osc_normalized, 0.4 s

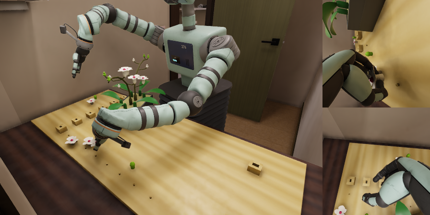R 623 -86 245, 53 42 -74, -9 -83 -54, 17, tips 13 19 105, 12 61 105, 6 36 62. L 658 156 49, 47 -27 -84, 50 86 0, 4, tips 15 -26 90, 16 -48 92, 5 -37 54. Base. Camera 759 692 474, -52 -70 -49, -80 61 -3

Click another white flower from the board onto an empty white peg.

[0.000, 0.000, 0.000, 0.000, 0.000, 0.000, 0.56, 0.000, 0.000, 0.000, 0.000, 0.000, 0.000, 0.000, 0.000, 0.000, -0.029, 0.013, 0.045, 0.000, 0.000, 0.000, 1.00, 0.000, 0.000, 0.000, 0.000, 0.000, 0.000, 0.000, 0.000, 0.000, 0.000, 0.000, 0.000]
